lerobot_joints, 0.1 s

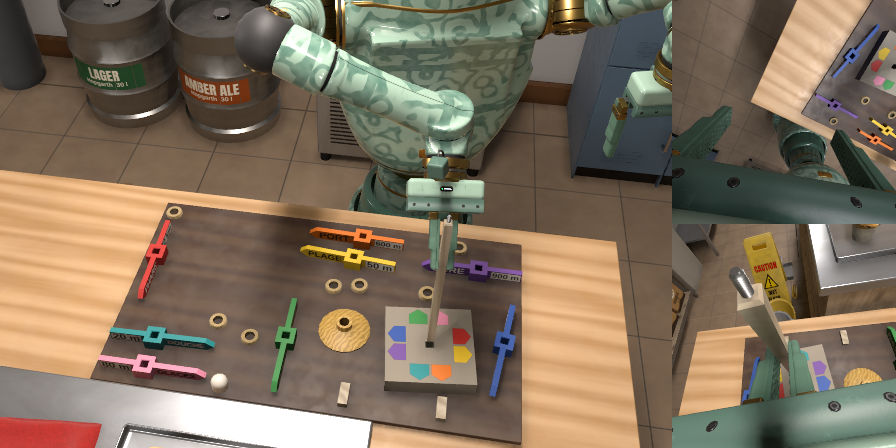R joints 130 18 -118 110 -144 86 -98, 583 -80 1040, 73 -11 -67, -14 -99 0, 11. L joints 143 43 -111 95 162 -120 89, 481 240 1153, 0 0 -100, 0 -100 0, 110. Torso joints 273. Base. Camera 1270 -294 1890, -67 6 -74, 9 100 -1
{"right_j1.pos": 129.5, "right_j2.pos": 18.4, "right_j3.pos": -117.8, "right_j4.pos": 109.8, "right_j5.pos": -143.8, "right_j6.pos": 86.3, "right_j7.pos": -97.9, "right_grip.pos": 10, "left_j1.pos": 143.0, "left_j2.pos": 42.9, "left_j3.pos": -111.3, "left_j4.pos": 94.8, "left_j5.pos": 161.9, "left_j6.pos": -119.9, "left_j7.pos": 88.8, "left_grip.pos": 100, "t1.pos": 273.0, "forward.pos": 0.0, "left.pos": 0.0, "turn_left.pos": 0.0}

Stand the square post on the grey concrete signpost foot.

{"right_j1.pos": 129.4, "right_j2.pos": 18.3, "right_j3.pos": -117.9, "right_j4.pos": 109.9, "right_j5.pos": -144.2, "right_j6.pos": 86.3, "right_j7.pos": -97.6, "right_grip.pos": 0, "left_j1.pos": 143.1, "left_j2.pos": 43.0, "left_j3.pos": -111.3, "left_j4.pos": 94.8, "left_j5.pos": 161.9, "left_j6.pos": -119.9, "left_j7.pos": 88.8, "left_grip.pos": 100, "t1.pos": 273.0, "forward.pos": -0.1, "left.pos": 0.0, "turn_left.pos": 0.0}
